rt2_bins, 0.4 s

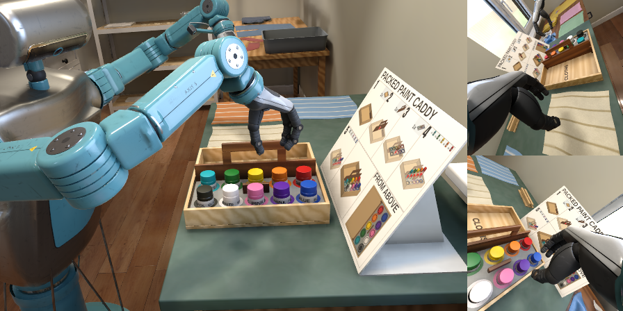R 644 -17 183, -2 5 -100, 82 57 1, 41, tips 15 19 124, 22 75 125, 4 75 126. L 492 412 204, 0 0 -100, -68 73 0, 54, tips 15 -12 124, 22 -81 126, 4 -81 126. Base. Camera 719 -767 518, -19 89 -42, 98 17 -7

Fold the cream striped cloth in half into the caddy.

0 90 117 138 124 126 175 138 128 127 128 128 129 128 128 129 128 128 128 128 128 128 128 112 128 128 128 128 128 128 128 128 128 128 128 128
